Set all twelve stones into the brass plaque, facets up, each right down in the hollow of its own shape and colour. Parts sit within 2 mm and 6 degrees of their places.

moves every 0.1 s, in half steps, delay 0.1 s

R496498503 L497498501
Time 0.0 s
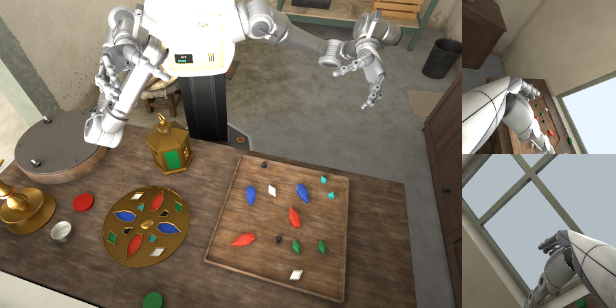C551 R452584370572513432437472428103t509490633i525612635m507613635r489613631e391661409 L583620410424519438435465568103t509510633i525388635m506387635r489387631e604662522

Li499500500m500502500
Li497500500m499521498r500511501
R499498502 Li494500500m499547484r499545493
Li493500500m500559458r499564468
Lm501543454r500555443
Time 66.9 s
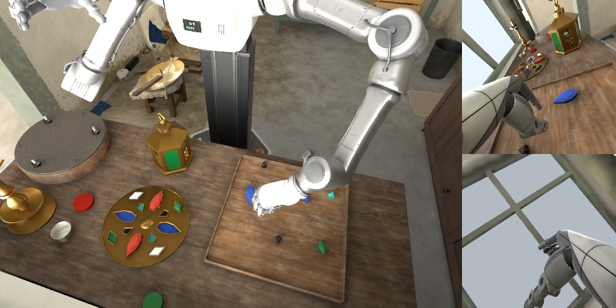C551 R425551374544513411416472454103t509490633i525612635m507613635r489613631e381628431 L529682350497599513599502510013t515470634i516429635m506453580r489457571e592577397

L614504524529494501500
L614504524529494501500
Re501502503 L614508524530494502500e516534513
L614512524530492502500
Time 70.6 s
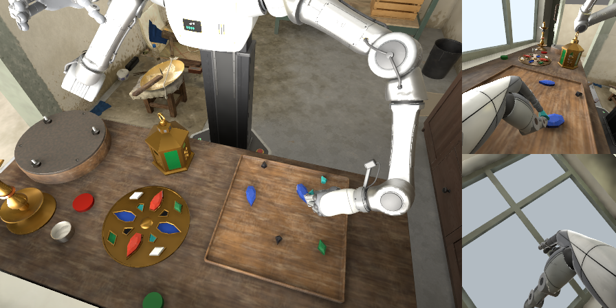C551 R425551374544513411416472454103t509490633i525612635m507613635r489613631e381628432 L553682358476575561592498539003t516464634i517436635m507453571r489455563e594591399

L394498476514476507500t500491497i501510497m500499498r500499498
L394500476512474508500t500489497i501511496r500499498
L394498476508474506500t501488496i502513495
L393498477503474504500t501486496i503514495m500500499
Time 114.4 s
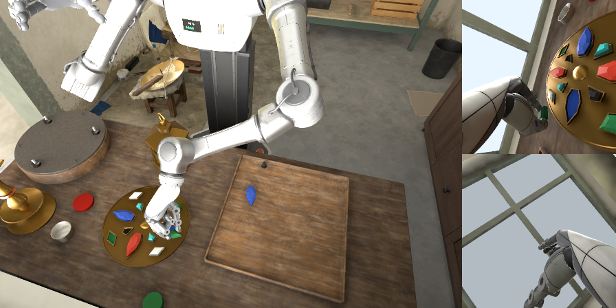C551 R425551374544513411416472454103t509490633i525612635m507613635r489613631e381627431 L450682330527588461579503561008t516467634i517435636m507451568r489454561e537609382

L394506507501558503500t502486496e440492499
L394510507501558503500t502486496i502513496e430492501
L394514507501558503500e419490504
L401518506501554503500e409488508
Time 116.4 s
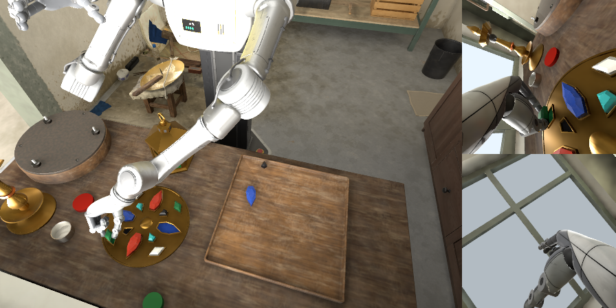C551 R424551374544513411416472454103t509490633i525612635m507613635r489613631e381627431 L407689331492588454599504489008t515468635i517435636m507452572r489456565e506604384

L503516504
L501514503
L501512503
L503508504
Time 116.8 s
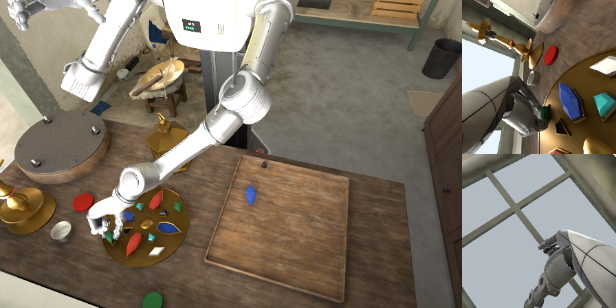C551 R424551374544513411416472454103t509490633i525612635m507613635r489613631e381627431 L407692332492588454600506493008t515468635i517435636m507452572r489456565e507609386

hold
hold
L501500503t502493498m500500501
hold
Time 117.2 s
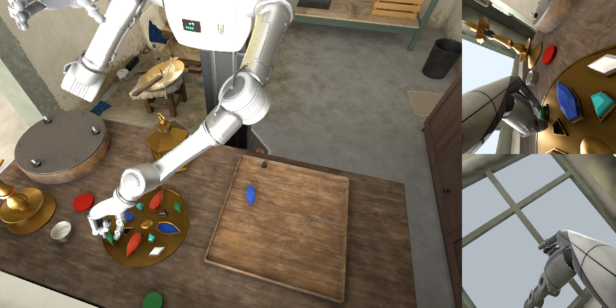C551 R424551374544513411416472454103t509490633i525612635m507613635r489613631e381628431 L407693332492588454600506493008t515468635i517435636m507452572r489456565e507610386

hold
Lt502491498i501508498m500500499
Lt502488497i502511496m500500497r500499498
Lt502486497i502513496
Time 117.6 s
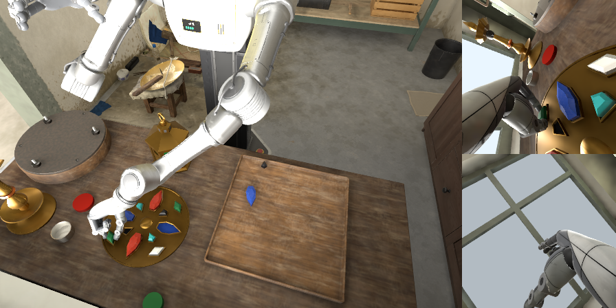C551 R424551374544513411416472454103t509490633i525612635m507613635r489613631e381628431 L407693332492588453600506493008t516468634i517435636m507453573r489456565e507610386

Lt502485496i502514495m500500497r500499497
Lt502484495i502515495m500499498r500499498
Lm500499498r500499498
hold
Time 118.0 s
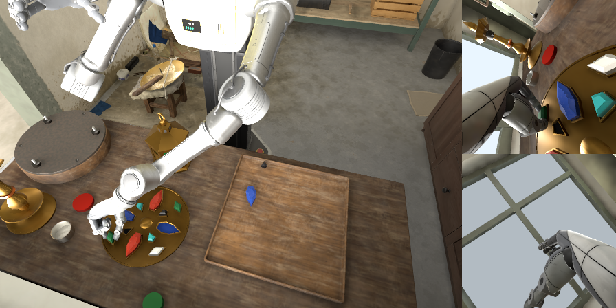C551 R424551374544513411416472454103t509490633i525612635m507613635r489613631e381628431 L407693332492588453600506493007t516467634i517435636m507452569r489454561e507610386

Lt502485496i502514495
hold
Lt502484496i502516495
hold
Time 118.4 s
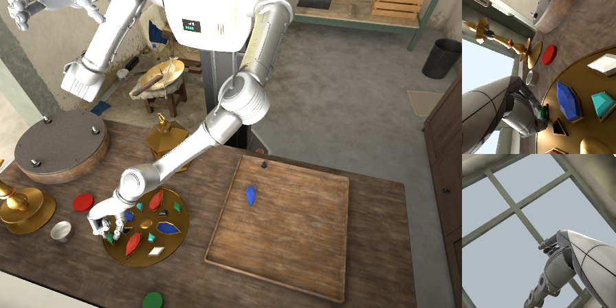C551 R424551374544513411416472454103t509490633i525612635m507613635r489613631e381628431 L407693332492588454600506493007t516467634i517435635m507451568r489454561e507610386

hold
L504500502t502485496i502514495m500500499
Lt502487497i502512496
Lt501491498i501508498
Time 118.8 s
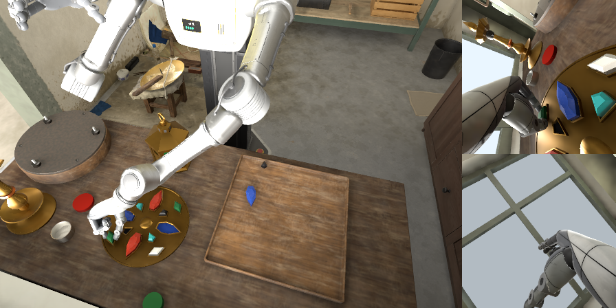C551 R424551374544513411416472454103t509490633i525612635m507613635r489613631e381628431 L407693332492588454600506493008t516467634i517435636m507451568r489454561e507610386

Lt500497499i500503499
L502498501t500500499i500499500m500500501
Lt500501500
L503498504
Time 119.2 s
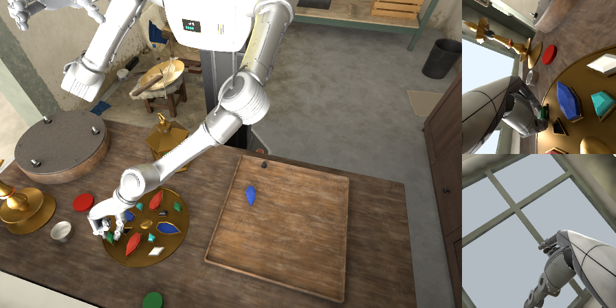C551 R424551374544513411416472454103t509490633i525612635m507613635r489613631e381628431 L407693332492588454600506493010t515469634i517433636m507451568r489454561e506609386

L503498504t500501500i500499500
Lt500503500i500497500
Lt499505499i499493499m500500502r500501503
Lt499504500i499493499m500502507r500502506
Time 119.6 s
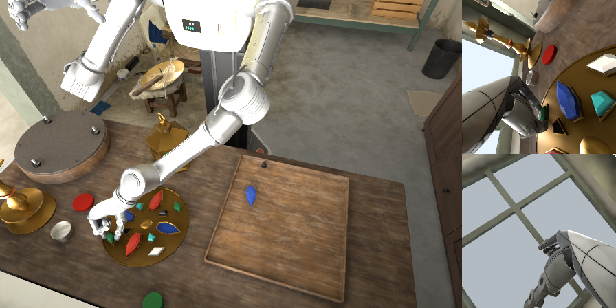C551 R424551374544513411416472454103t509490633i525612635m507613635r489613631e381627431 L407693332492588454600506493014t515472634i517431636m507451569r489454561e507610386

Lt500501500i500496500m499501505r500503507
L503496504t500498500i500499500m499503505r500502507
L503488504i500501500m500501504
L505480503t500501500i500499500m500501504r500500503
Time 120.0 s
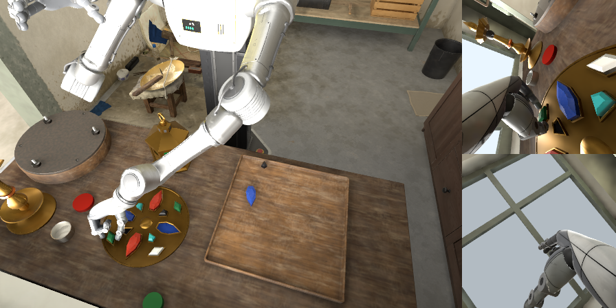C551 R424551374544513411416472454103t509490633i525612635m507613635r489613631e381627431 L407692332492588454600506493015t515472634i516426635m507455576r489457570e507609386

L517472506504498500500t499505500i500495500e506460487
L533466510512498499500m500499502r500500501e517442479
L559464516521496497500m500499502
L582468523529496497500
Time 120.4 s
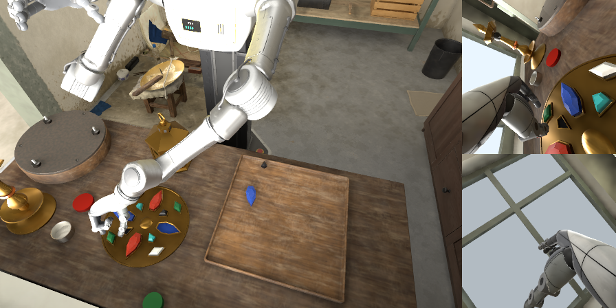C551 R424551374544513411416472454103t509490633i525612635m507613635r489613631e381628431 L413686334493591460600505495023t514477634i516421635m507454579r489457571e513599382

L601472526533494497500
L611480529538494497500m500499501
L616488532540494496500
L617490530542494497500
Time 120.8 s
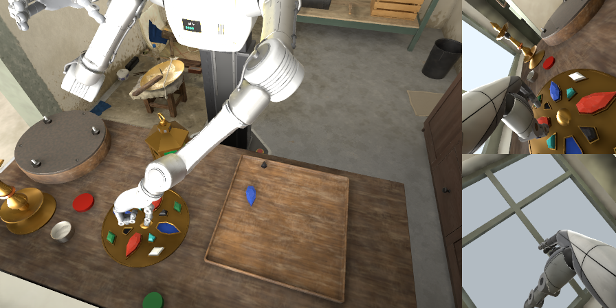C551 R425551374544513411416472454103t509490633i525612635m507613635r489613631e381628431 L434683340495598483600505499023t514477634i516421635m507453580r489457571e522578378

L617494530539492497500e483416507
L616494527539492497500e514456503
L617500530541492498500e544488497
L619502531542494497500e563508496
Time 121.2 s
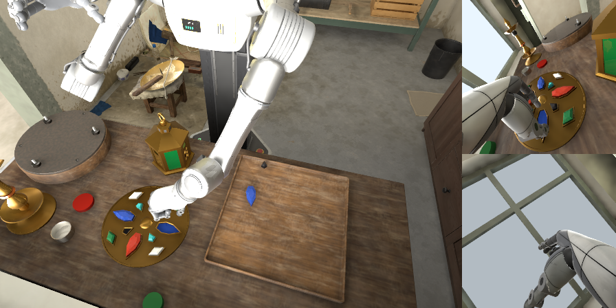C551 R424551374544513411416472454103t509490633i525612635m507613635r489613631e381628432 L457682346496599509600504506024t514477634i516421635m507453580r489457571e527566379

L619504531541494498500e576524496
L619506531541494498500e579532499
L617508530542494501500e577540503
L617510530542494501500e568550503
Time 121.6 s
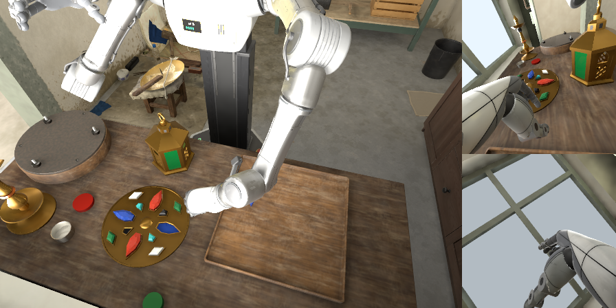C551 R425551374544513411416472454103t509490633i525612635m507613635r489613631e381627431 L481682353495593536599501511024t514477634i516421635m507453580r489457571e545571379

L617516530539494502500e572560507
L614520531539494502500e574572513
L606524529537494503500e570580517
L594524527533496501500e557578520
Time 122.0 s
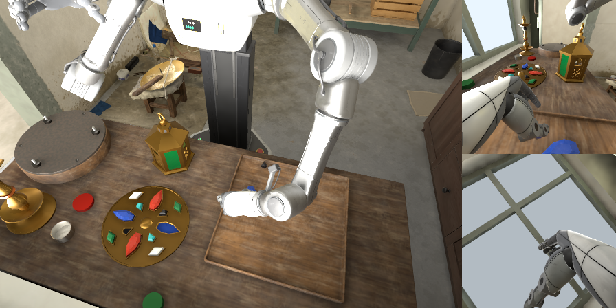C551 R425551374544513411416472454103t509490633i525612635m507613635r489613631e381628432 L504686360491580559599500516024t514477634i516421635m507453580r489457571e561583381

L569518519524496501500e543568517
L541512512515498501500e528550516
L518504509
L504500504503500499500
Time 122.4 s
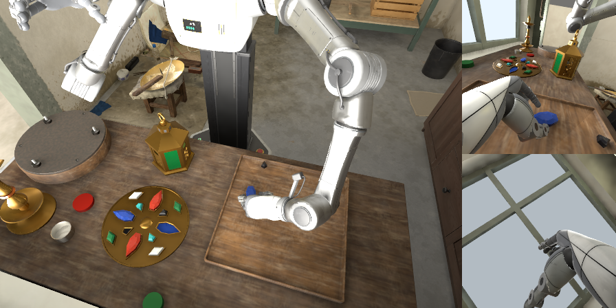C551 R425551374544513411416472454103t509490633i525612635m507613635r489613631e381628431 L514689363489572568599499517024t514477634i516421635m507453580r489457571e568592385

hold
hold
hold
hold
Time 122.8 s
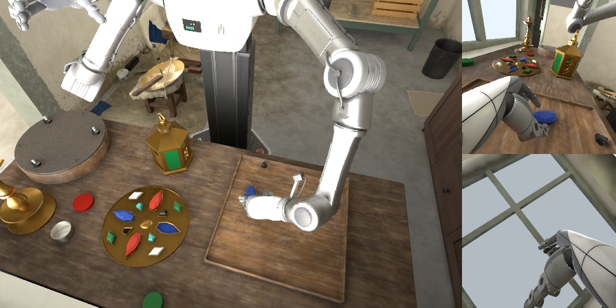C551 R425551374544513411416472454103t509490633i525612635m507613635r489613631e381628431 L514689363489572569598498517024t514477634i516421635m507453580r489457571e568592385

L496496503
L495496502
hold
hold
hold
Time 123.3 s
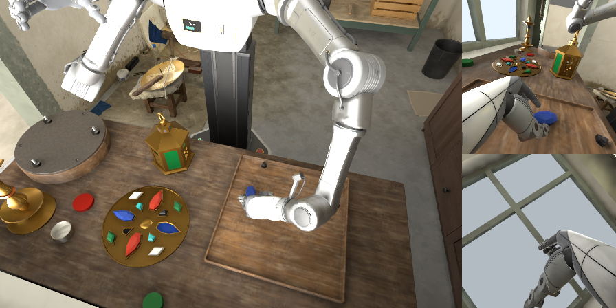C551 R425551374544513411416472454103t509490633i525612635m507613635r489613631e381628431 L514689362489572569598498517024t514477634i516421635m507453580r489457571e568592384

L496504512
L493510519e504514504
L493514519e508524506
L494514513t500498500i500502500e503528504
L496512507t501495500i500505500e500522504
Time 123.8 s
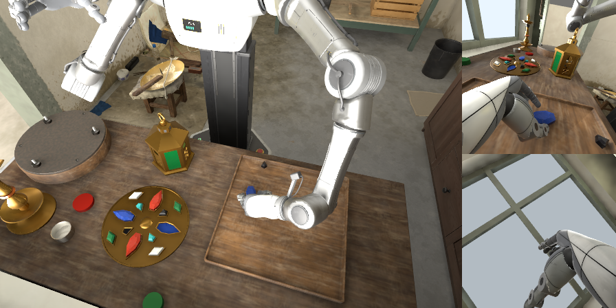C551 R425551374544513411416472454103t509490633i525612635m507613635r489613631e381628431 L513691365489572569599498517024t514477634i516421635m507453580r489457571e570595386

L498508504e500518504
L499502502t501496500i500505500
Lt501496500i500505500
Li500505500
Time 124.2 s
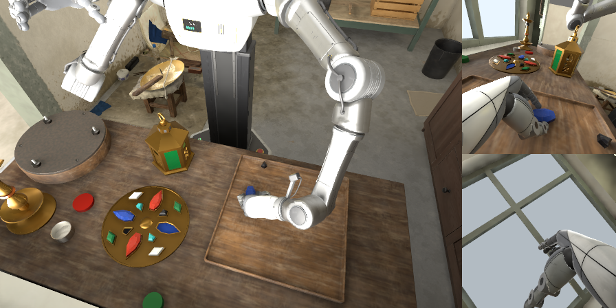C551 R425551374544513411416472454103t509490633i525612635m507613635r489613631e381628431 L512693365489572569599498517016t515472634i516426635m507453580r489457571e570597386

Lt500499500i500501500
Lt500495499i500505499m500500499
Lt501489497i502511497m500500496r500500497
Lt501484495i502516495
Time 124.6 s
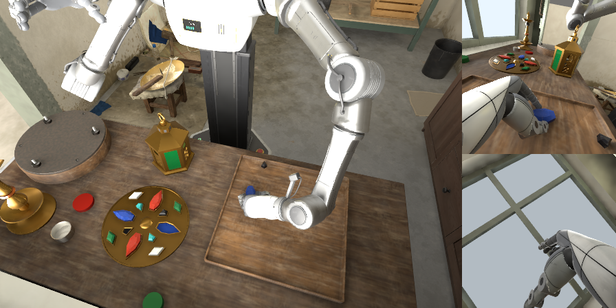C551 R425551374544513411416472454103t509490633i525612635m507613635r489613631e381628431 L512693365489572569598498517014t515471634i516429636m507453579r489457571e570597386

L499490502t500490497i501510497m500500496r500500497
L496478503t500494499i500505499m500500497r500500497e506498501
L486468497500492500500t500494499m500500497r500500497e517494506
L473466491500484500500t500494499m500500497r500500497
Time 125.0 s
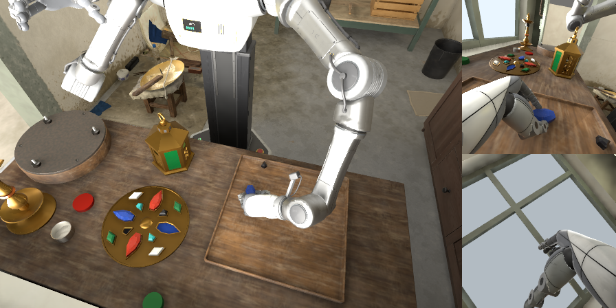C551 R425551374544513411416472454103t509490633i525612635m507613635r489613631e381628431 L511690365488572568598498519014t515471634i516429635m507453574r489457566e573595387

L452464480499470502500t500493498i501507498m500500497r500499497
L431466472499460502500t500492498i501509498m500500497r500499497
L418472468500450500500t500490498i501510497m500500497r500499497
L411480464500444500500t501488497i502511497m500500497r500499498
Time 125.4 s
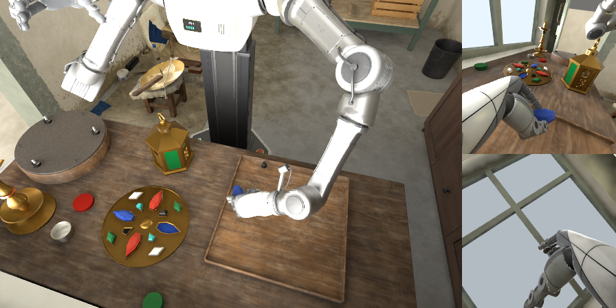C551 R425551374544513411416472454103t509490633i525612635m507613635r489613631e381628432 L498684359471572563590498544014t515471634i516429635m507452571r489456563e576591388

L406488464500440500500t500486497i502513497m500499498r500499498
L404494463497440501500t501485496i503514496m500499498r500499499
L402500464497440501500t501485496i502514496r500498499
L403508467498440499500t501486496
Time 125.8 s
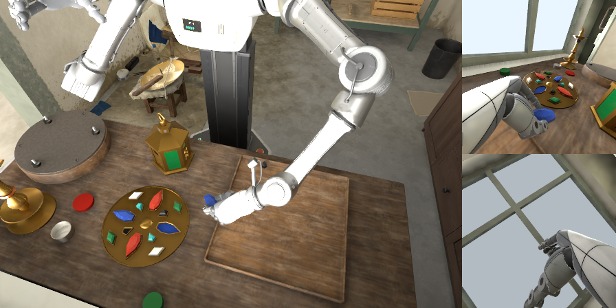C551 R425551374544513411416472454103t509490633i525612635m507613635r489613631e381628432 L478682350448572546565498576014t515470634i517429635m507451568r489454561e577597390

L402514468500440500500t501486496
L402518468498442499500t501486496
L411520468497444501500t500486496
L422520472497450501500t500486496
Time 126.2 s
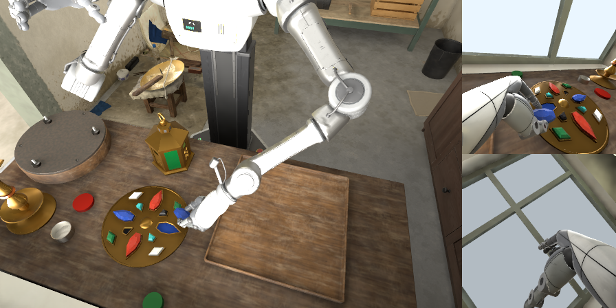C551 R425551374544513411416472454103t509490633i525612635m507613635r489613631e381627432 L457686342435572523531498595014t515470634i516429635m507451568r489453560e572623395

L445516481499462502500t500486496
L462512490499476502500t500486496
L481506497497488501500t500486496
L493502501498494499500t500486496
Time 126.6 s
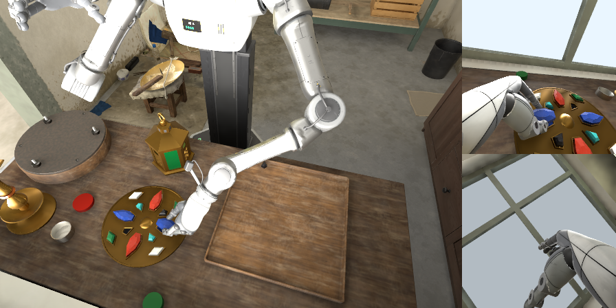C551 R425551374544513411416472454103t509490633i525612635m507613635r489613631e381628431 L449689338431572510512498599014t515471634i516429635m507451568r489453560e564636400

Lt500485496
Lt500486496
L499500502t500486496
L499506502500504500500t500486496
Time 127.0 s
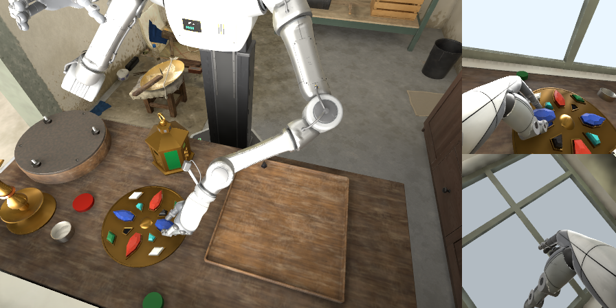C551 R425551374544513411416472454103t509490633i525612635m507613635r489613631e381628432 L449689338431572509511498599014t515471634i516429635m507451568r489453560e563637401

L499512502500508500500t500486497
L499514502t500486497
L499514502t500486496
L501512503t500485496
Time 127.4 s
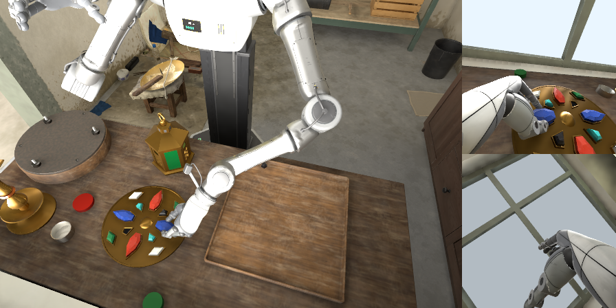C551 R425551374544513411416472454103t509490633i525612635m507613635r489613631e381628432 L449692338432572511515498599014t515471634i516430635m507451568r489453560e562637401

L501506503t500485496
L501504503t500485496
Lt500485496
Lt500485496
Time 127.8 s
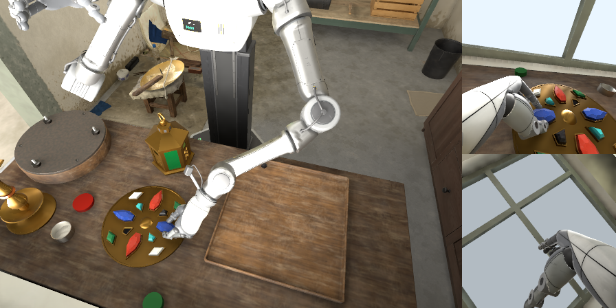C551 R425551374544513411416472454103t509490633i525612635m507613635r489613631e381628432 L449693338432572511514498599014t515471634i516430635m507451568r489453560e562638401

Lt500485496
Lt500485496
Lt500485496
Lt500485496
Lt500485496
Lt500491498i501508498
L499498502t500498500i500501500
Lt500501500i500499500
L499496502
Lt500501500i500499500
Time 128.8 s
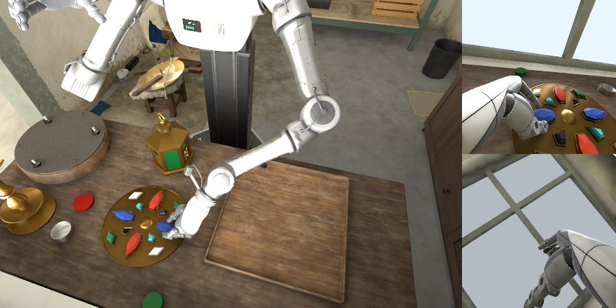C551 R425551374544513411416472454103t509490633i525612635m507613635r489613631e381628432 L449693338432572511514498599016t515472634i516428635m507451568r489453560e562638401

Lt500501500
Lt499503500i500497500
hold
Lm500501502r500501502
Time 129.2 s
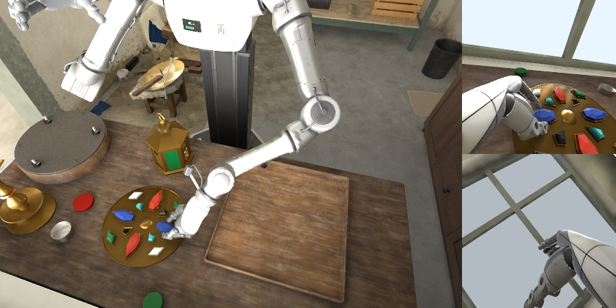C551 R425551374544513411416472454103t509490633i525612635m507613635r489613631e381628432 L449693338432572511514498599019t515474634i516426635m507451568r489453560e562638401

L499494502i500498500m500501506r500502505
L498486504m500502508r500501506
L505476507501498498500t501497500i500503500m499501510r500502509
L517470515501490498500t501495500i500505500m499500507
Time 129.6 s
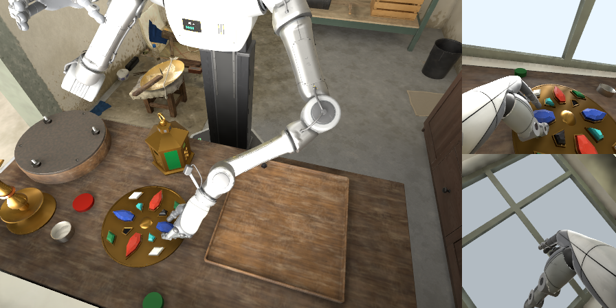C551 R425551374544513411416472454103t509490633i525612635m507613635r489613631e381628432 L449692338432572511514498599021t514475634i516424635m507453574r489455566e563637400

L532466530500480500500e537510521
L552468548499470502500t501496500i500505500
L570470562499460502500t500499500i500502500
L582476573499452502500t500494499i500507499m500500499r500500499e553550578
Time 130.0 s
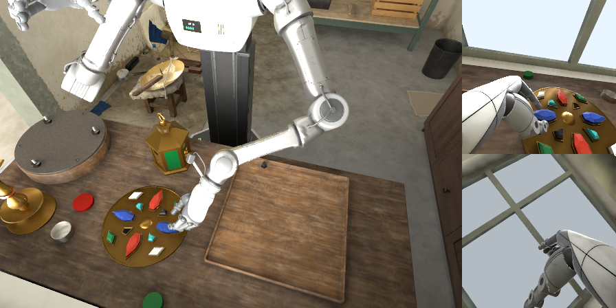C551 R425551374544513411416472454103t509490633i525612635m507613635r489613631e381628431 L457685345431572500498498600012t515470634i517429636m506453580r489456571e573642409

L587482577500450500500t500499500i500501500m500500501r500501500e547546580
L588490578500452500500t500498499i500503499e540544581
L588496578500454500500t500501500i500498500m500500501e536542581
L587500577500458500500e534536580
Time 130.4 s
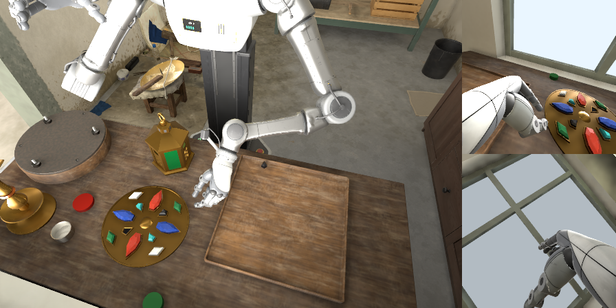C551 R425551374544513411416472454103t509490633i525612635m507613635r489613631e381628432 L475682359435572476464498593008t516468633i517432635m507453580r489457571e583651426

L587502577503462495500t500501501e529528571
L586500574507466486500e523518556
L584500574513470478500e518510540
L583504571518474473500e516504530
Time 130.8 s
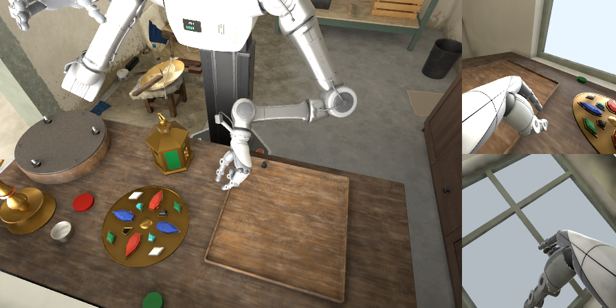C551 R425551374544513411416472454103t509490633i525612635m507613635r489613631e381628432 L494682374447576463441498581010t515469634i517431635m507453580r489457571e589655439

L583508571521478472500e517502529
L586512570522480471500e520500528
L582516568523484471500e520496526
L576518563524486474500e519494525
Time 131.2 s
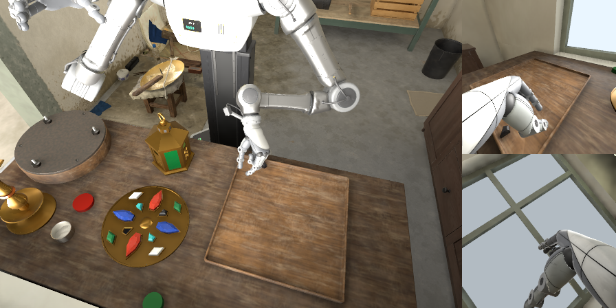C551 R425551374544513411416472454103t509490633i525612635m507613635r489613631e381628432 L512684388468589468429500571010t515469634i517431635m507453580r489457571e594654445

L562518551522490478500e515496519
L543516535519492480500e504500509
L525510522512496486500e497502501
L511504510506498492500e496500496
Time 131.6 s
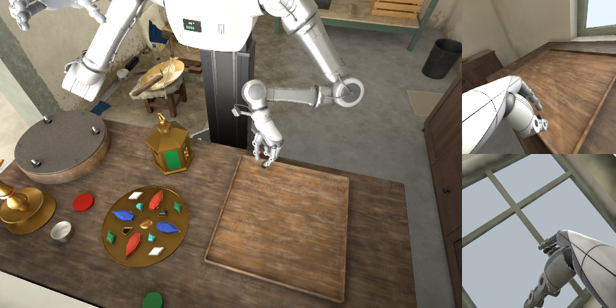C551 R425551374544513411416472454103t509490633i525612635m507613635r489613631e381628432 L525688398483596480425501566010t515469634i517431635m507453580r489457571e596653449

hold
hold
hold
L497504496
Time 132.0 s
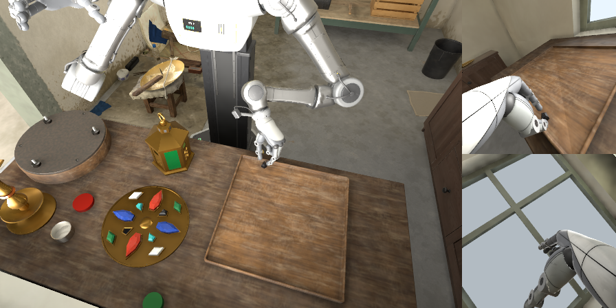C551 R425551374544513411416472454103t509490633i525612635m507613635r489613631e381628432 L525688398485597481424501565010t515469634i517431635m507453580r489457571e596653448

L497510492
L497516492
L497518496t500498500
L498514499t501495500i500503500
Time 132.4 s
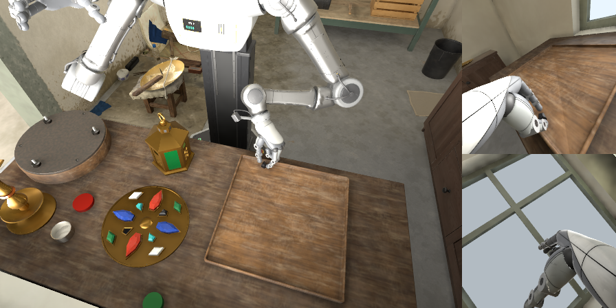C551 R425551374544513411416472454103t509490633i525612635m507613635r489613631e381628432 L525692397485597481424501565010t515468634i517431635m507453580r489457571e596654448

L499506502t501495500
Lt501495500i500503500
Li500504500
hold
